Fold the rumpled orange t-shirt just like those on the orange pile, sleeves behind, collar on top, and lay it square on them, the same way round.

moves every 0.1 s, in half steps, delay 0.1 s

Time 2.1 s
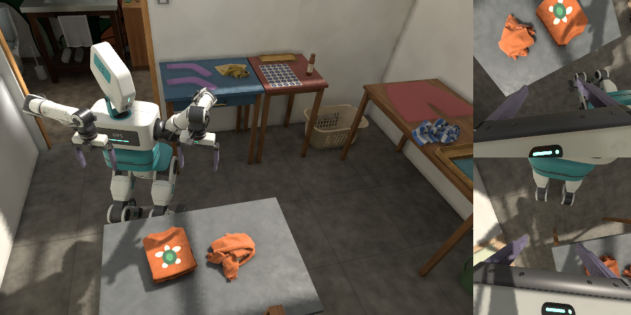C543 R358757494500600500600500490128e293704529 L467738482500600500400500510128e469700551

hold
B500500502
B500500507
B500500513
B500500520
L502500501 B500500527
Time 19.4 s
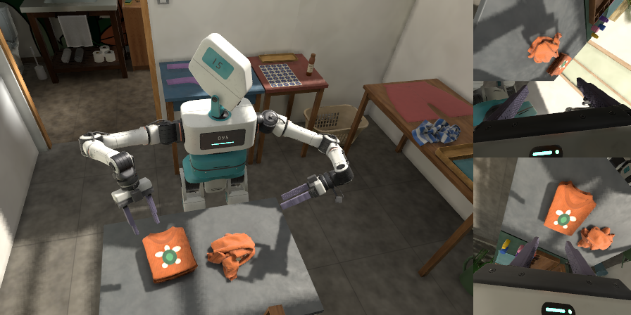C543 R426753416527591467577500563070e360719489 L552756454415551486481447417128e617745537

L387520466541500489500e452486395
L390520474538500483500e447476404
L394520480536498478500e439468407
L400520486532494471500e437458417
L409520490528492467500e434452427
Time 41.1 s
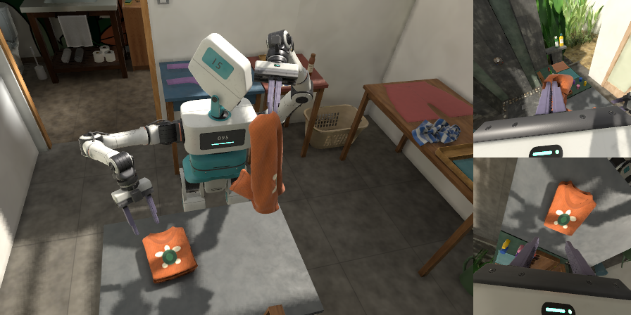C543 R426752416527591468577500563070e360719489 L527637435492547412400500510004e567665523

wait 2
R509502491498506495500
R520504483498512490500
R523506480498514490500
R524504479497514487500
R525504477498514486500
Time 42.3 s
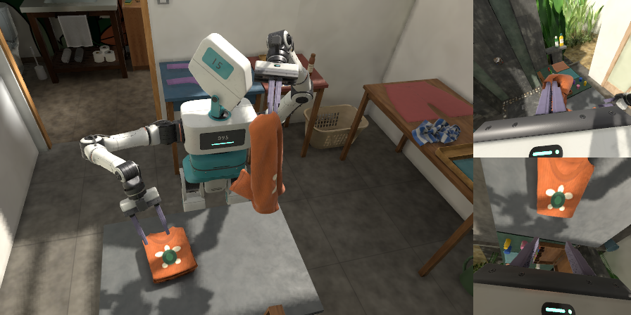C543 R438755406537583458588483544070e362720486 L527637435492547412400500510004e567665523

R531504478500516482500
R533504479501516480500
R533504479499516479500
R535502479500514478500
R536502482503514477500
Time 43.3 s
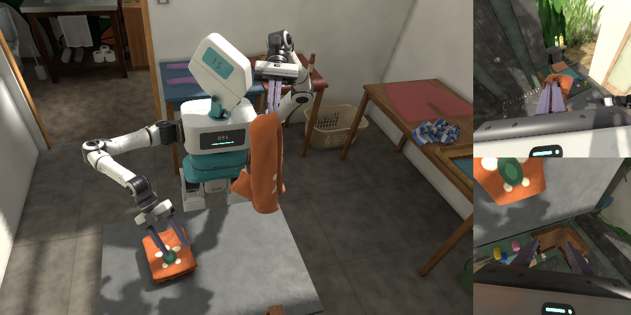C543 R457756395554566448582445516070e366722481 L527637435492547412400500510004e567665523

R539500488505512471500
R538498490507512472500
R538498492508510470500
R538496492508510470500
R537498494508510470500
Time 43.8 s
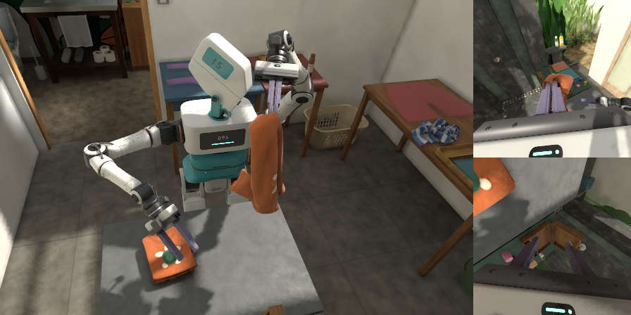C543 R468756392565553446565424503070e367724478 L527637435492547412400500510004e567665523

R539496497509508469500
R538496499512508468500
R536496500513506469500
R535494502513506469500
R534492504513506469500e505504494
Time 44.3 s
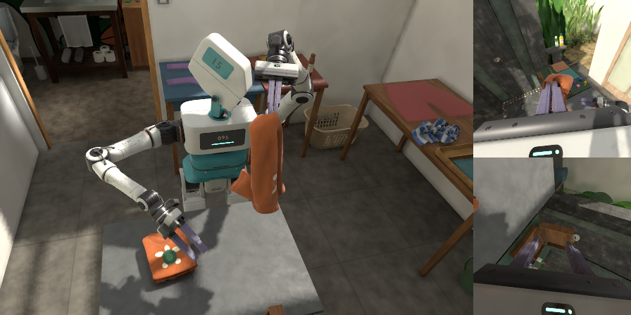C543 R478755392574539445540409490070e369727475 L527637435492547412400500510004e567665523

R534494508513504469500
R533492510513502469500
R533492510514500467500
R530492511516500468500
R528492512516500468500
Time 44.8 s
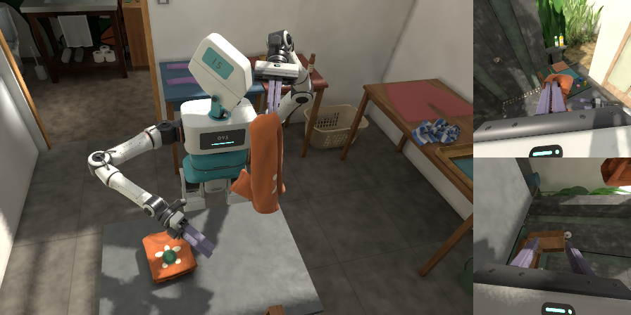C543 R488753394582522448510404475070e371730473 L527637435492547412400500510004e567665523

R528490516516498468500
R525490517518498469500
R524490519518496469500
R523488521518496469500
R521490521520494470500
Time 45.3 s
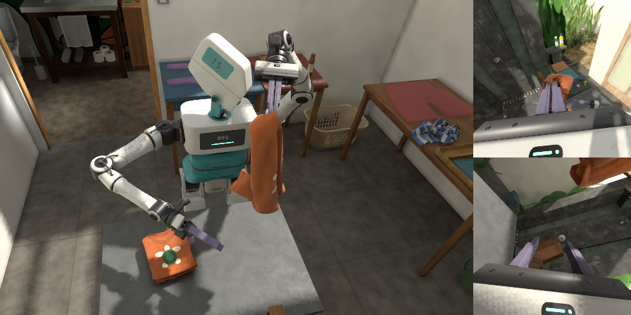C543 R495750398587505451482411459070e373735472 L527637435492547412400500510004e567665523

R519488521520492470500
R516488521517492470500
R513488522517492470500
R513488524519492471500
R511488523519490471500
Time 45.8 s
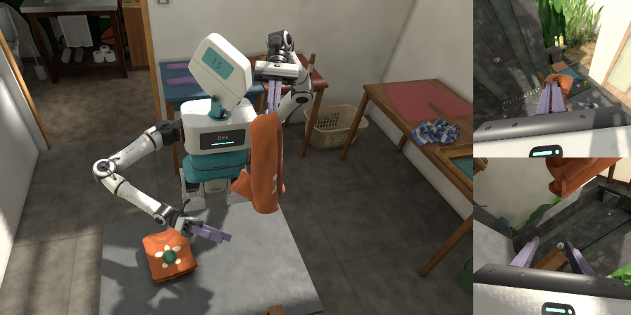C543 R499747404589488457462428442070e375738470 L527637435492547412400500510004e567665523

R508488524519490471500
R506488523518488473500
R506488523518488473500
R504488524517488475500
R502488523517488475500
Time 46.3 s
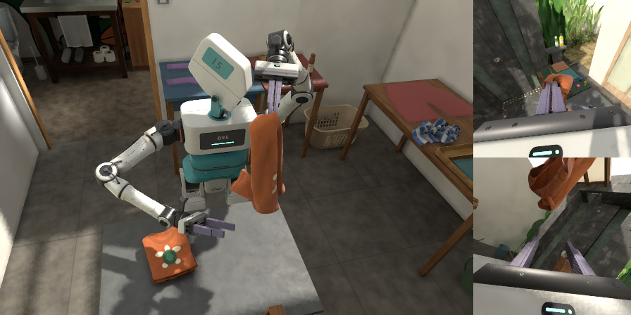C543 R501744411588471463453452426070e377741469 L527637435492547412400500510004e567665523

R500490522517488475500
R497490523516488477500
R497488523515486479500
R497488523515486479500
R496492521513488478500
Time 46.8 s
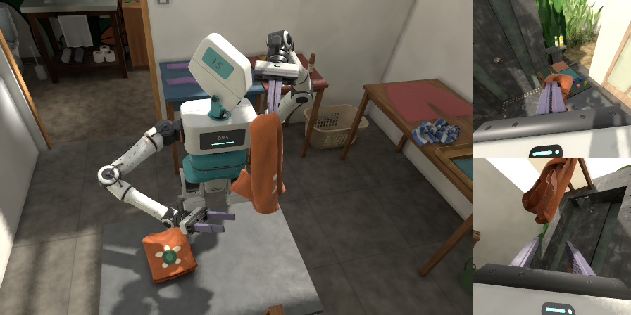C543 R501740417585458468455475414070e379745468 L527637435492547412400500510004e567665523

R495492520513488479500
R493490519512488481500e506504496
R493492519513488482500
R493492519511488483500
R492494516510488485500
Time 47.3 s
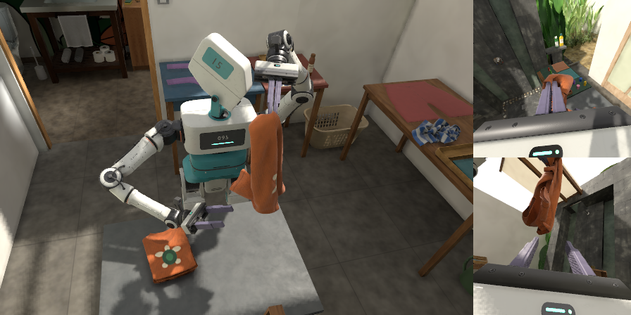C543 R499738423579446471462494408070e380747468 L527637435492547412400500510004e567665523

R496496509
R498500504502498496500
hold
hold
R519494503497510496495
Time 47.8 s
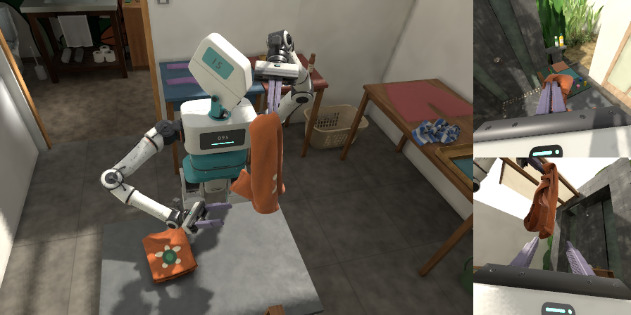C543 R498737425577443472466500406070e381748468 L527637435492547412400500510004e567665523

R538490505495518493490
R543488508493522492500
R539486506494522490489
R535484506494522490500
R531484504494522490495e552530486
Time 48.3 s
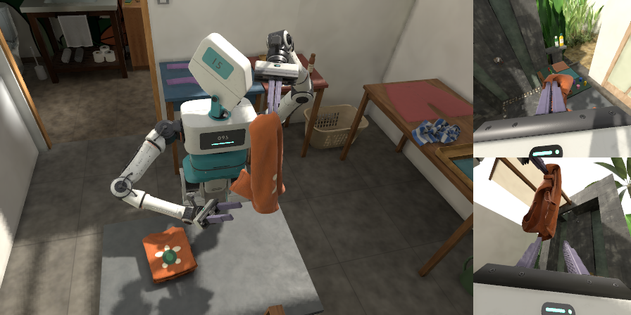C543 R508734426567435463450499413055e390756464 L527637435492547412400500510004e567665523

R529484505494522490500e552526486
R525482504493522492495
R520480501493522492500
R515480501494522490495
R511480501494522490500
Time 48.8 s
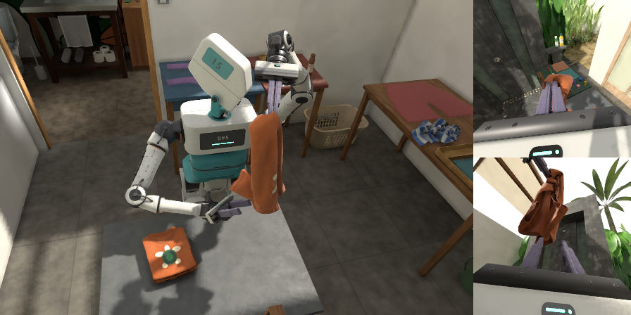C543 R514729427552427455433498426040e404764462 L527637435492547412400500510004e567665523

R507480499496520491500
R505478498496512494500
R504478496
R504474491
R505472489
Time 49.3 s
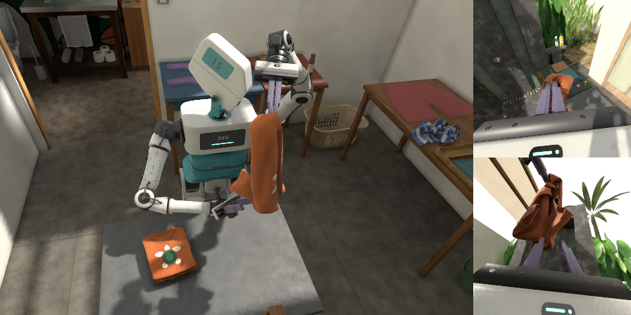C543 R516723426542423452424500435040e413768461 L527637435492547412400500510004e567665523

R505472489
R504474488
R504484493
hold
R500500500
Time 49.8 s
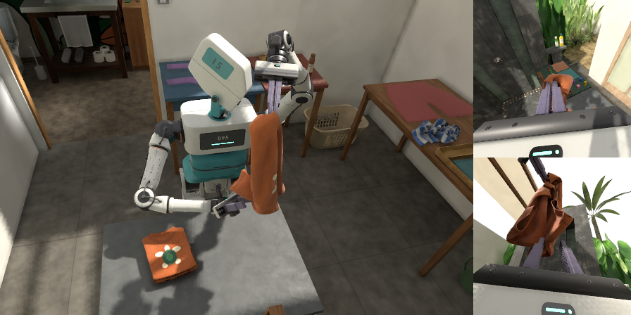C543 R518717424542423452425500434040e414765459 L527637435492547412400500510004e567665523

hold
hold
hold
hold
hold
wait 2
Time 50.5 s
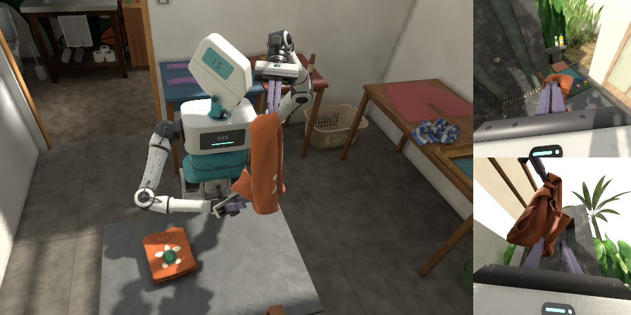C543 R517717424542423452425500434040e414765459 L527637435492547412400500510004e567665523

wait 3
R494498495
R489498490
R490496488
R493496487
R497496487
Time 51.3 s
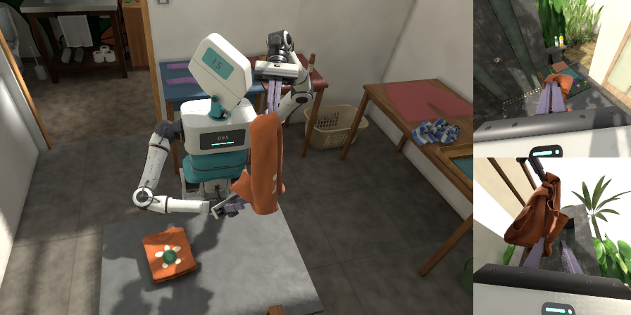C543 R516717422542423452425500434040e412765459 L527637435492547412400500510004e567665523

R502496487500500500497e503488495
R507494486
R508494484
R508496484500500500496
R509494482
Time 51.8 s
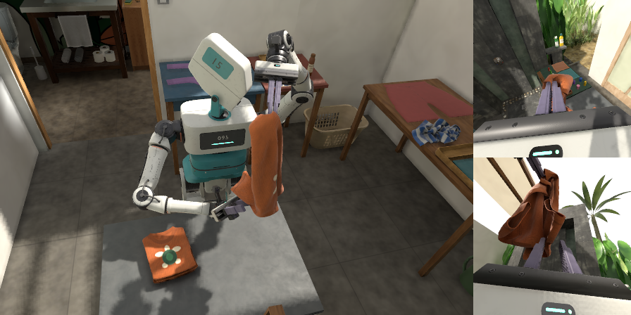C543 R517715418542423452425500434037e414762458 L527637435492547412400500510004e567665523

R507496490
hold
hold
R500500500
hold
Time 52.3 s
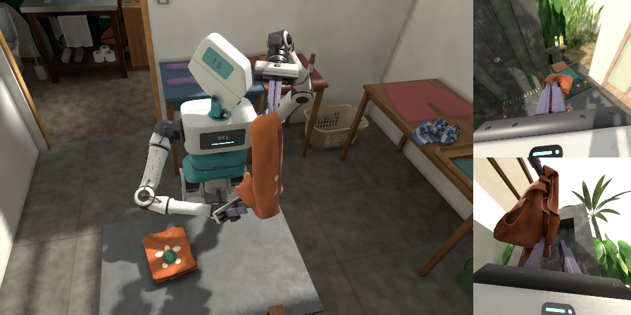C543 R518715416542423452425500434036e415762458 L527637435492547412400500510004e567665523

hold
hold
hold
hold
R502508501494502495500
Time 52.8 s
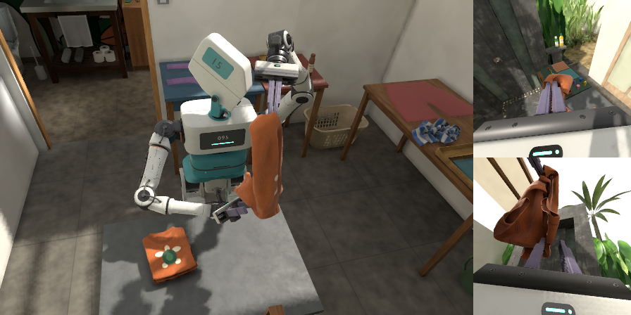C543 R518715416542423452425500434036e415762458 L527637435492547412400500510004e567665523

R503518499487504489500
R504526500486506488500
R506530501486506488500
R506530501486506488500
R506528501486506488500
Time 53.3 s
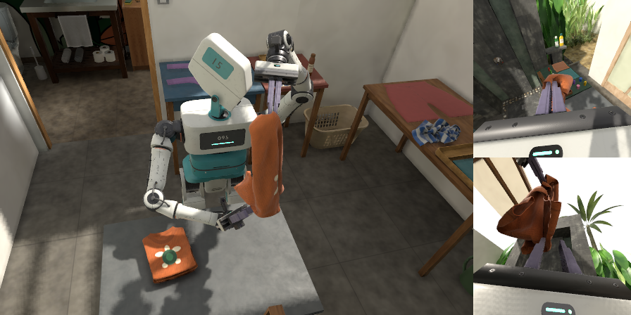C543 R519721416532414460422500438036e423766459 L527637435492547412400500510004e567665523

R506526501486506488500
R504522502486504488500
R502512501492502494500
hold
hold
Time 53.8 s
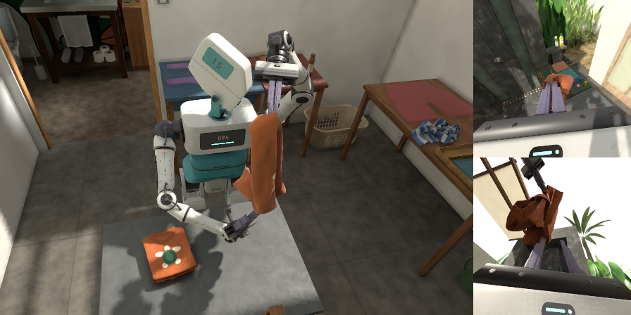C543 R520726416523408469419500441036e436769461 L527637435492547412400500510004e567665523

hold
R500500500
hold
hold
hold
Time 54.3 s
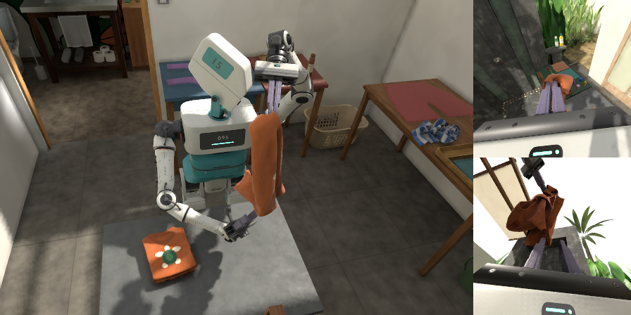C543 R520726416523408468419500441036e435769461 L527637435492547412400500510004e567665523

hold
hold
hold
hold
hold
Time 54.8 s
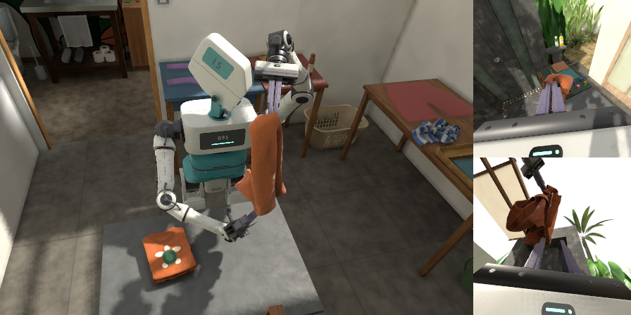C543 R520726416524408468419500441036e435769461 L527637435492547412400500510004e567665523

hold
hold
hold
hold
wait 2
R503494499500514500500
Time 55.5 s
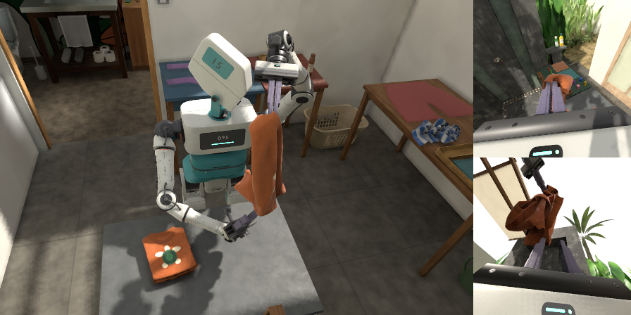C543 R520726416524408468419500441036e435769461 L527637435492547412400500510004e567665523

R504486500500528500500
R506484501500532500500
R503482499500530500500
R501480498500518500500
R501480498
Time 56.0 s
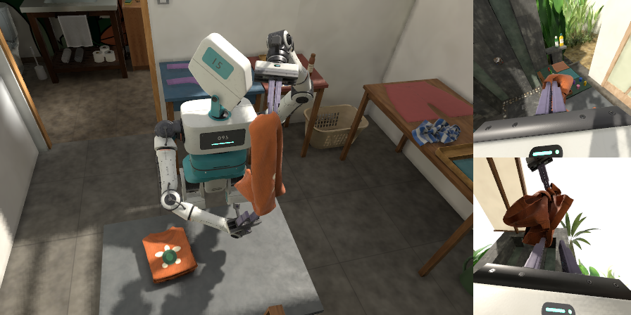C543 R521722416515408464408500462036e440770462 L527637435492547412400500510004e567665523

R502478496
R501476494
R499476493
R499476493
hold
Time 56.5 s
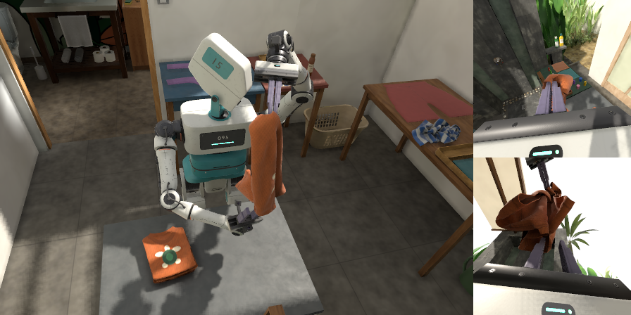C543 R521716414515408464407500462036e440768461 L527637435492547412400500510004e567665523

R500496500
hold
hold
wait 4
R500514500500500500503e505498498
R502528501500500500506
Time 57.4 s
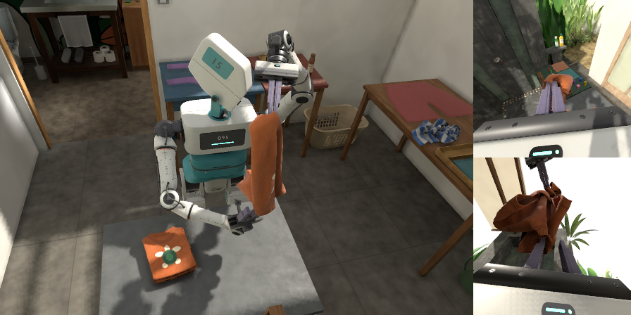C543 R521715414515408464407500462036e440767461 L527637435492547412400500510004e567665523

R502526501
R502516501500500500510
R506504501
R509496500
R507490499
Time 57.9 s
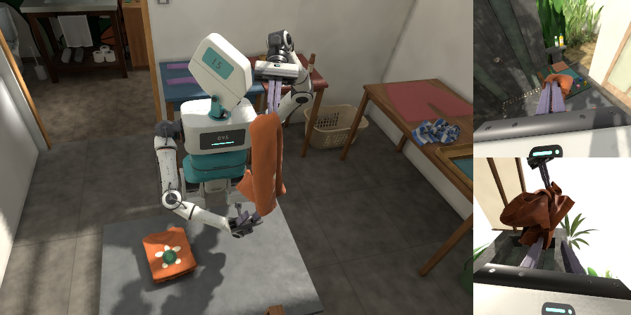C543 R522719414515408464407500462046e441768462 L527637435492547412400500510004e567665523

R503488499
R499486497
R499486497
R499484497
R498484499
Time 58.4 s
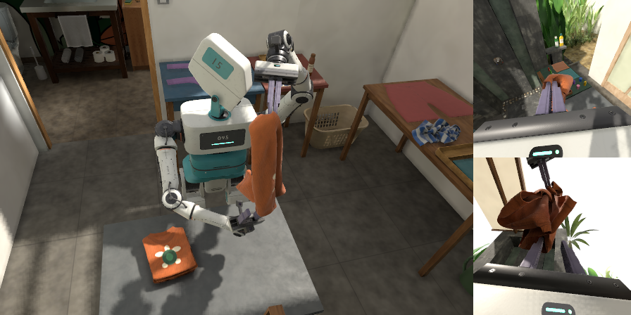C543 R523716414515408464407500462046e442767461 L527637435492547412400500510004e567665523

R500488500
hold
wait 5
R502500501500500500489
R504500502500500500477
R504500502
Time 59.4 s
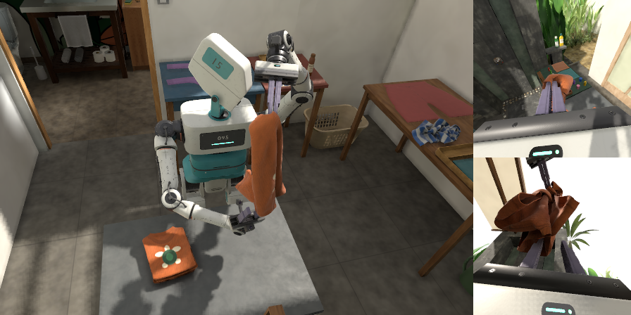C543 R523714414515408464407500462046e442766460 L527637435492547412400500510004e567665523

R504500502500500500465
R504498500
hold
hold
R500500500500500500494
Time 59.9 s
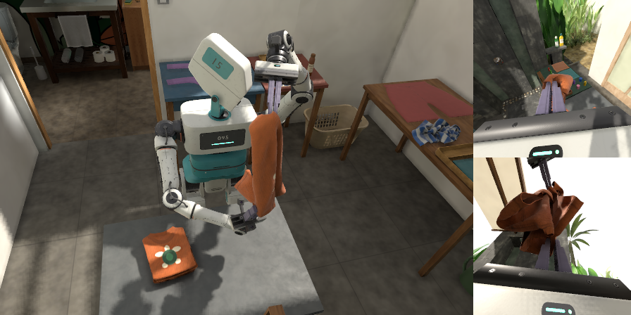C543 R524714414515408464407500462011e443766461 L527637435492547412400500510004e567665523

R500500500500500500494
hold
hold
hold
hold
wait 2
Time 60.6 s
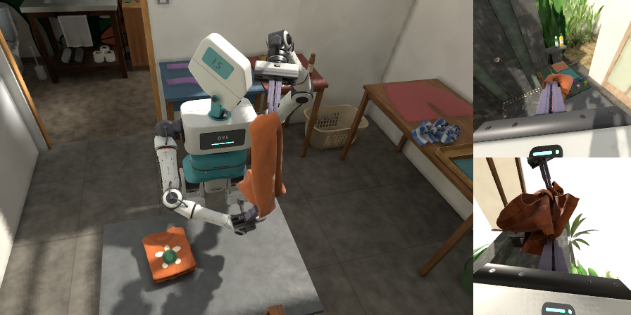C543 R524714414515408464407500462003e443766461 L527637435492547412400500510004e567665523

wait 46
R501496498509498504500 L531506496
R502494496519498507500 L562512493
R504494496521498511500 L573514492
R504492497521496511500 L572516491
R500492496520496510500 L565520490e546522507
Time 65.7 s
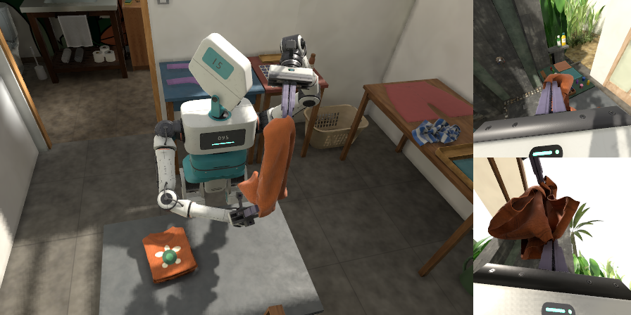C543 R525712413521415452408499460003e437767460 L540639434491547412400500510004e575669523

R502494496520496510500 L564522489e543522508
R502492496521498511500 L563522487e540524504
R502490496522498509500 L561524486e537524503
R502490496521496508500 L556526486
R502492496520496510500 L555526485
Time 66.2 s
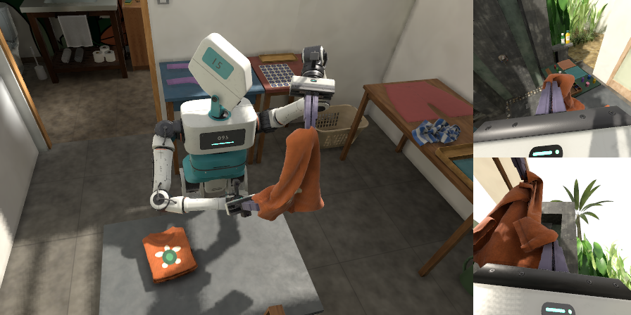C543 R525710412530429437410499457003e430768460 L557646430492547412400500510004e586675525

R502492496521496511500 L551528483
R504490497521496511500 L547530483
R503490499521498511500e494482490 L543532481
R501490498522498509500 L539532479
R502492496522496509500 L536532478
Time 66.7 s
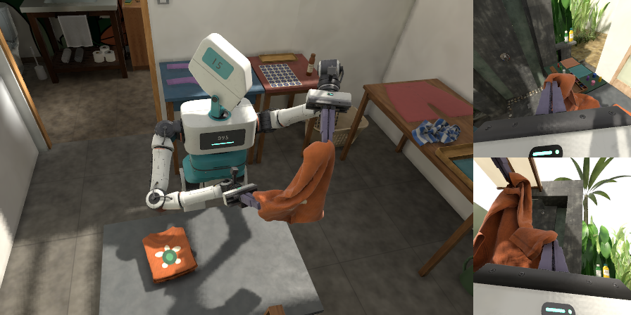C543 R526708412539447425411499454003e427765458 L570654425492547412400500510004e594682525

R502490496520498510500 L532532476
R502490496521498511500 L529536474502500501500
R504488497523498512500 L526538470503500499500
R504488497523500512500 L526540466503500499500e508514493
R504486500523500512500 L527544464504500500500
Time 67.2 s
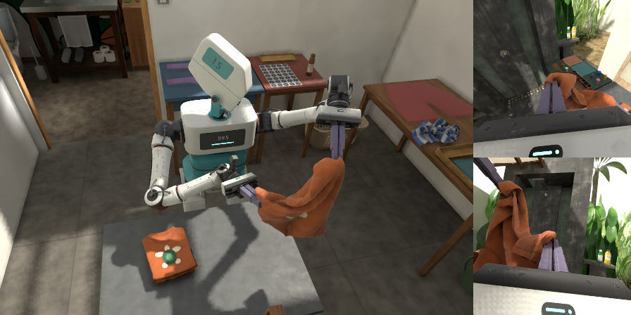C543 R526705411545468417412500452003e428758455 L579664418492548413400500510004e599689523

R506484501523500512500 L528548462
R507484499523500512500 L524552461503502499500
R507484499523500512500 L525554459504500500500
R506484501521500511500 L525554459504500500500
R506484501521500513500 L521556462504500497500
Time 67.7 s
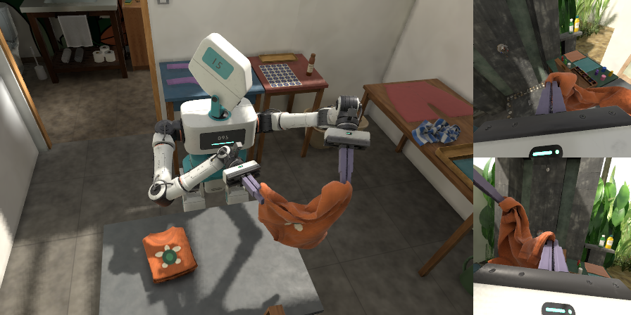C543 R528700411547492412412500452003e434747452 L586678407491552415400499510004e600694519

R508484502522500513500 L521558463503500499500
R507484504523500512500 L519560467503500499500
R505488503523500512500 L518560469503500499500e504520491
R505490503521500511500 L515560474504500500500
R505490503521500511500 L511560479504500500500
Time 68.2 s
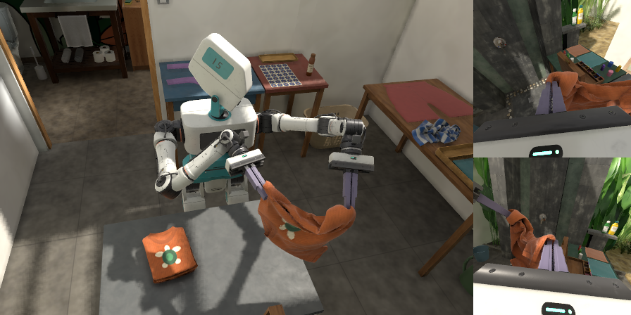C543 R530696411547516413412500452003e442734452 L592695397492555417400500510004e601701515

R505492503523500512500 L507560486503500499500
R504496504521500511500 L504560491503500499500
R503496504514502507500 L499558497504502500500
R504496502509502504500 L496558500504502500500
R504496502507502504500 L488560501504500500500e513518509
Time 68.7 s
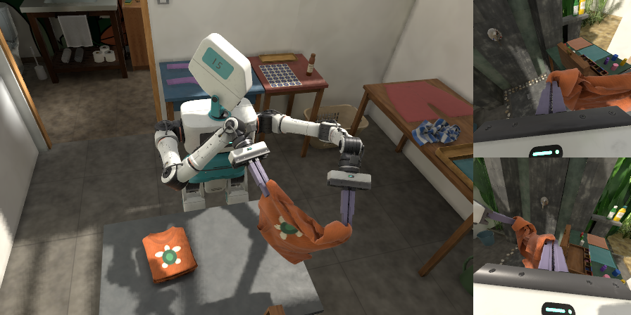C543 R531695412544536418412500453003e449723454 L593711394492558419401500510004e604708514

R504496502505504503500 L484564501504500500500e513516511
R502496501505504503500 L479562503504502500500
R502498501507502504500 L476564504504502500500
R502498501507502504500 L470564505504500500500
R501498503505504503500 L465566507503500499500
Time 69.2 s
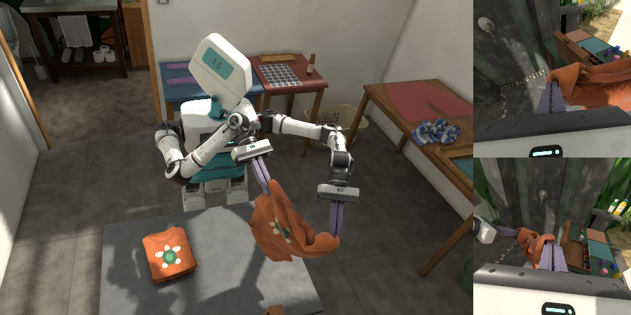C543 R532694413540543419411500455003e452719456 L587729395492561421401500510004e607714517

R501498503505504503500 L463566511503500499500
R504500502507502504500 L461566512504502500500
R502500501507502504500 L457566514504502500500
R502500501505504503500 L456562516504500500500e504510504
L471540513503500499500
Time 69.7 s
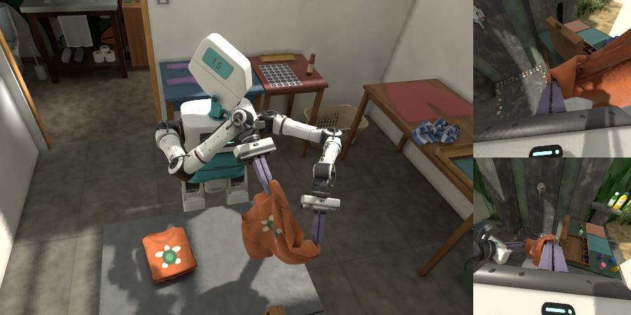C543 R532694413536549421409500458003e455715458 L576747398492563423401500510004e609720518

hold
hold
hold
L500498500500500500540
L500498500500500500540
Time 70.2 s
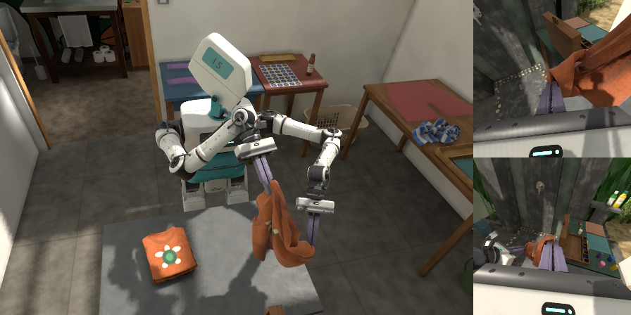C543 R533694413536550421409500459003e456714458 L574751399492564424400500510004e609721518

L500500500500500500540
L500500500500500500540
L500500500500500500540
L500500500500500500537
hold
